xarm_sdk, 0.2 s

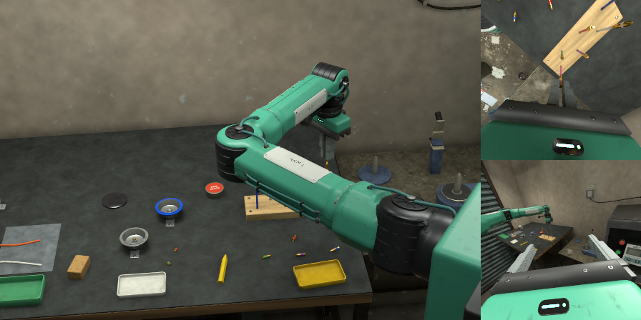R 467 -105 393, 29 96 -7, 96 -28 4, 110. L 537 636 153, 0 0 -100, 33 95 0, 7. Camera -932 -113 1280, 68 47 -57, 54 -84 -4
right.set_servo_cartesian([467.4, -104.5, 393.1, 152.3, -85.3, 101.1])
right.set_gripper_position(850)
left.set_servo_cartesian([536.9, 636.2, 153.4, -179.8, 0.2, 161.0])
left.set_gripper_position(54)

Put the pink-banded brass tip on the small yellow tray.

right.set_servo_cartesian([467.2, -104.6, 393.2, 151.4, -85.4, 102.0])
left.set_servo_cartesian([533.1, 635.1, 167.8, -180.2, -0.1, 160.0])
left.set_gripper_position(0)
